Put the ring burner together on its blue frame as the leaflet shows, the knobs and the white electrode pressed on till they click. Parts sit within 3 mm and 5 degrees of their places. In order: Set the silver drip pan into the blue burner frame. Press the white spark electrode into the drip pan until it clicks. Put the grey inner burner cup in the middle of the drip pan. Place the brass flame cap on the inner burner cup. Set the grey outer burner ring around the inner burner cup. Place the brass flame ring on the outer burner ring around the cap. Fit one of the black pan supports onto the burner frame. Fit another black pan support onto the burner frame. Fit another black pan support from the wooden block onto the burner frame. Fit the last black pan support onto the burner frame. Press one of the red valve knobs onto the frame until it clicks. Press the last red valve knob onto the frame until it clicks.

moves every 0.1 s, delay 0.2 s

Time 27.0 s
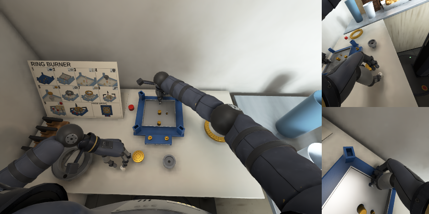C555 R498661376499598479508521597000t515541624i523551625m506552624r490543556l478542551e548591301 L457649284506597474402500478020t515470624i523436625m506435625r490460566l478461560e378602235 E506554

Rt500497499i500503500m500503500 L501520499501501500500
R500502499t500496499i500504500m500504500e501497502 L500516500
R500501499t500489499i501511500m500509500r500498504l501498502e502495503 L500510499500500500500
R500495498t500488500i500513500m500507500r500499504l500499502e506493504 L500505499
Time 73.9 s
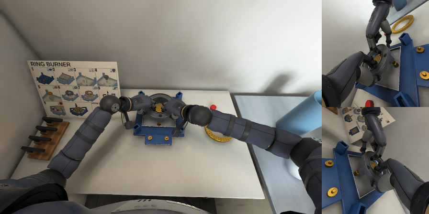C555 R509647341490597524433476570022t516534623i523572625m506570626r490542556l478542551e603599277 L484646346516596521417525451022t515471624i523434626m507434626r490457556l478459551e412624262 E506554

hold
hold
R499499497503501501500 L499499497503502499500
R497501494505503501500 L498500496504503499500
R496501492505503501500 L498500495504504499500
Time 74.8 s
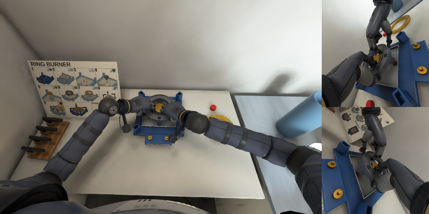C555 R508648338491595530436471572022t516534623i523572625m506570626r490542556l478542551e601604273 L483648345517595526414527456022t516471624i524434626m509434626r490457556l478459551e409624260 E506554

R500507499 L500507499
R500509499 L500509498
R500508499 L500508498
R500503499 L500504498
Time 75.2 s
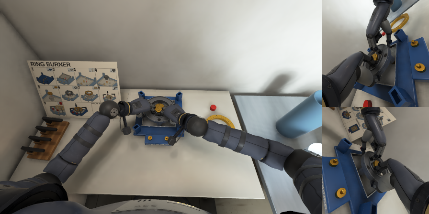C555 R508652338491595530437471572022t515534623i523572625m506570626r490542556l478542551e600606271 L483652345517595526414527457022t516471624i524434626m509434626r490457556l478459551e409624259 E506554

R500499499502499501500
hold
hold
hold
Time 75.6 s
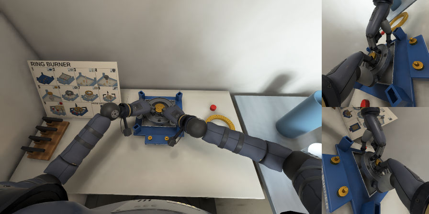C555 R508654338491595531437471572022t515534623i523572625m506570626r490542556l478542551e600607270 L483654345518595526414528457022t516471624i523434626m509435626r490457556l478459551e409624259 E506554

R500500499500500500500t501518494i499489498m500488496 L500500499500501500500t500479493i499511496m498511495
Rt501500500i500500501m500499500 Lt500501500i500501500m500501500
R500500499501500501500t500498500i500501500m500501500 Lt500502500i500499500m500499500
R500501499t500497500i500503500m500503500 Lt500503500i500498500m501498500
Rt500497499i500504499m500503499 L500500499t500503500i500496500m500496500
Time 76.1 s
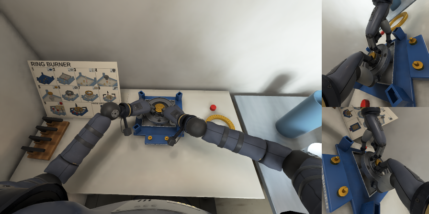C555 R508654339492595530437471572025t515532624i523573626m506571626r490542556l478542551e599607271 L483654345517595525414527457025t516473624i524433626m509434626r490457556l478459551e409624259 E506554

Rt500491500i500505499m500504499r500499502l500499501 Lt500507500i500492500m500493500r500501502l500501502
Rt500491501i500502500m500502500r500498506l501497503 Li500494499m498494499r500503503l501503503
Ri500499500m500499500r500499505l501498505 Lt499504500i500498499r500502506l501502505
Ri500495500r500499503 Lt499500500m498497499r500501504l500501503
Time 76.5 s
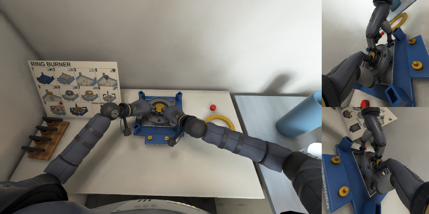C555 R508654339491595531437470572035t515526623i523578625m506575625r490542557l478541551e599607271 L483654345518595526414528457035t516478624i524427626m509429626r490458557l478459552e409624259 E506554

Rr500500502l500500502 Li500502500m498497500r500500503l500500502
Rt500499500r500500502l500500502 Lr500500502l500500502
Ri500498500r500500502 Lr500500502
Rr500500502 Lm499496501r500500502
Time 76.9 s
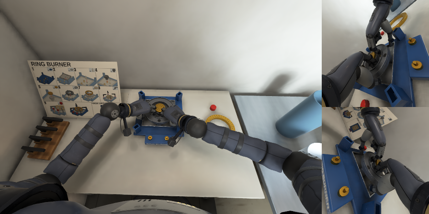C555 R508654339491595531437470572038t515521624i523575625m506573626r490541562l479539556e600607271 L483654345518595526414528457037t515480624i524427625m506428624r490460562l478461556e409624259 E506554

Ri501497500r500500502l500500502 Lr500500502l501500502
R500495500r500500502 L501495500r500500502e503502500
R500486500r500500502e504493506 L501485500r500500502
R501479500l501500501e506489508 L502477500500499501500m500497501l500500501
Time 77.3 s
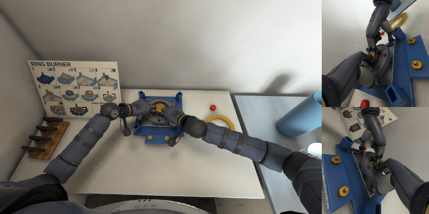C555 R508654339491595531437470572038t515521624i524574626m506573626r490541564l478539558e600607271 L483654345518595526414528457037t515479624i524427625m505428625r490460564l479461558e409624259 E506554

R503476500500499500500 L503475499m501500500r500500501
R509479504499496499500i499500500 L503481499499499501500m501502500
R518485510498492499500i499501500 L501491500
R526490514497488499500 L501498500
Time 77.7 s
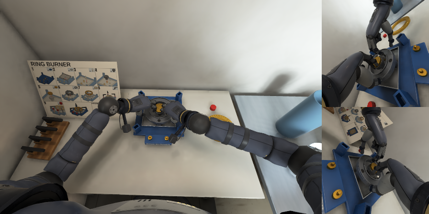C555 R508645339490595531436470571037t515521624i524572625m506573626r490541566l479539559e602603273 L484644345517595526414527457038t515479624i524427625m506425626r490460566l479461559e410624261 E506554

R531493514496485499500i500501500
R532494513497485499500
R529496510497486499500
R524497508497489498500
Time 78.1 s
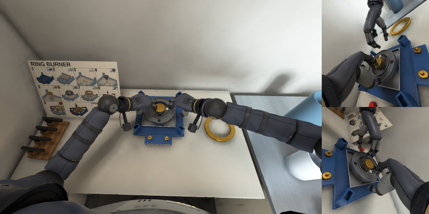C555 R520641344487596525423475558037t515521624i523573625m506573626r490541566l479539559e611588278 L484643345516595525414526456038t515479624i524427625m506427625r490460566l478461559e410624262 E506554

R521497507498491498500
R519499505498491499500e502476506 L509497498498497501500
R519499505498492499500e503489500 L526490493495491503500
R522499504498490498500e504505494 L543487488493485504500
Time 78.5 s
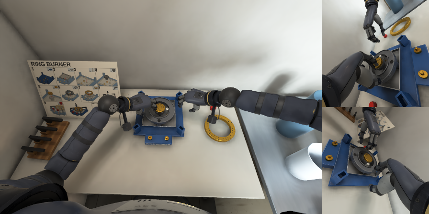C555 R531640348486597520413479545038t515521624i524573625m506573626r490541566l479539559e616570282 L484643345516596525414526455038t515479624i524427625m506427625r490460566l478461559e410624262 E506554

R529500503497486498500e504513491 L554489486491482504500e556512511
R539501504496482497500e502513493 L559492484490481504500e548502522
R548502504496477496500e499509498 L559495484490482503500e537493532
R553504501497473495500e496504504 L557499485491484502500e533488536
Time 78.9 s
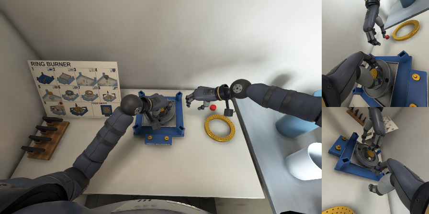C555 R542640350486598513406483530038t515521624i524573625m506573626r490541566l479539559e617569280 L504638339506599515426515434037t515479624i524427625m506427625r490460566l478461559e428629266 E506554

R555506498497472494500 L557501484493486501500e538487530
R556508494497472493500 L558504483494489501500e544489518
R555512489498473493500 L558506482496493500500e541485518
R551517486499475493500 L558509482498496500500e533479525
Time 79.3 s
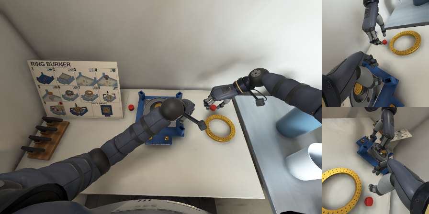C555 R566642349490599504401491492038t515521624i524573625m506573626r490541566l479539559e616572281 L530638331500600504443503418037t515479624i524427625m506427625r490460566l478461559e445624279 E506554

R543521485499479493500 L556514483e531475527
R530522487499485495500 L550519485e530475522
R517521492500491497500 L543524487e528477516
R507515496500496498500 L531525490e521482511
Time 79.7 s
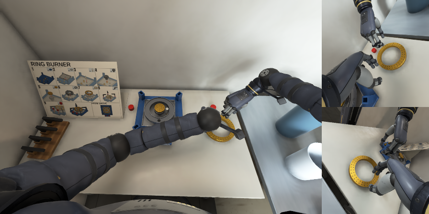C555 R587650343498600500409498459038t515521624i524573625m506573626r490541566l479539559e613573284 L555644323499600501447500415037t515479624i524427625m506427625r490460566l478461559e462616289 E506554

R501506498 L517522494e511488507
L506515498e503494504
R499500500500500499500 L501507499e499498502
hold
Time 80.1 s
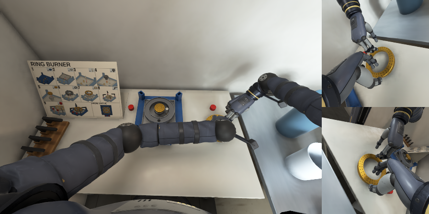C555 R590655341499600500411500454038t515521624i524573625m506573626r490541566l479539559e611575285 L566654319499600501447500415037t515479624i524427625m506427625r490460566l478461559e472607294 E506554

hold
hold
R500499500
hold
